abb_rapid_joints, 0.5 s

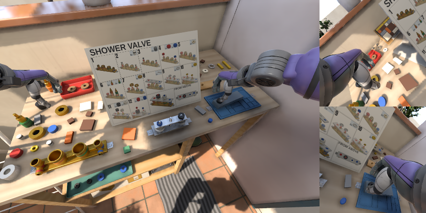R joints 128 61 -118 109 54 -45 59, 549 -243 93, 0 0 -100, 99 14 0, 38, tips 15 21 124, 24 73 126, 6 73 125, -10 40 66. L joints 75 85 -52 115 64 -55 36, 490 378 143, 0 0 -100, -100 -1 0, 52, tips 15 -13 124, 23 -80 125, 6 -80 126, -10 -40 66. Torso joints 396. Base. Head 0 52. Camera 173 0 489, 62 0 -78, 0 -100 0
T_ROB_R: MoveAbsJ [128.1,60.7,-118.4,109.3,54.1,-44.6,59.1], vmax, fine, tool0;
T_ROB_R: g_MoveTo 37.8;
T_ROB_R: Set_thumb [15.0,20.5,124.4];
T_ROB_R: Set_index [23.9,73.3,125.5];
T_ROB_R: Set_middle [6.3,73.3,125.4];
T_ROB_R: Set_ring [-9.7,39.7,65.5];
T_ROB_L: MoveAbsJ [75.3,85.5,-51.7,114.5,64.3,-54.9,35.7], vmax, fine, tool0;
T_ROB_L: g_MoveTo 52.1;
T_ROB_L: Set_thumb [14.9,-13.1,124.5];
T_ROB_L: Set_index [23.3,-79.9,125.3];
T_ROB_L: Set_middle [6.3,-80.5,125.7];
T_ROB_L: Set_ring [-10.0,-40.2,66.0];
Set_torso [395.9];
Set_base [0.0,0.0,0.0];
Set_head [0.0,51.7];

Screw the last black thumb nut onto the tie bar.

T_ROB_R: MoveAbsJ [125.3,61.2,-120.0,101.9,59.1,-35.0,45.9], vmax, fine, tool0;
T_ROB_R: g_MoveTo 37.9;
T_ROB_R: Set_thumb [15.2,20.5,124.3];
T_ROB_R: Set_index [23.7,73.9,125.7];
T_ROB_R: Set_middle [6.3,73.0,125.6];
T_ROB_L: MoveAbsJ [75.3,85.4,-51.7,114.5,64.3,-55.1,35.7], vmax, fine, tool0;
T_ROB_L: g_MoveTo 52.4;
T_ROB_L: Set_thumb [14.5,-13.1,124.5];
T_ROB_L: Set_middle [6.3,-79.7,125.7];
T_ROB_L: Set_ring [-10.0,-40.3,66.2];
Set_base [0.0,-0.2,0.0];
